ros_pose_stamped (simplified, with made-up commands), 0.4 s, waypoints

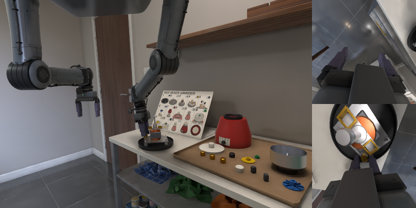R 437 -57 59, -4 -14 -99, -91 41 -2, 29. L 381 234 189, 0 0 -100, -15 -99 0, 94. Base. Camera -559 -178 365, 99 5 -14, 5 -100 -5
right_pose: {position: {x: 0.4371, y: -0.0566, z: 0.0588}, orientation: {x: 0.542, y: -0.837, z: 0.046, w: 0.056}}
right_gripper: {position: 0.0290}
left_pose: {position: {x: 0.3810, y: 0.2336, z: 0.1888}, orientation: {x: 0.997, y: -0.077, z: -0.001, w: 0.001}}
left_gripper: {position: 0.0940}
base: {forward: 0.0000, left: 0.0000, turn_left: 0.000}

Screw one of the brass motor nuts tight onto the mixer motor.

right_pose: {position: {x: 0.4381, y: -0.0543, z: 0.0678}, orientation: {x: 0.546, y: -0.835, z: 0.042, w: 0.054}}
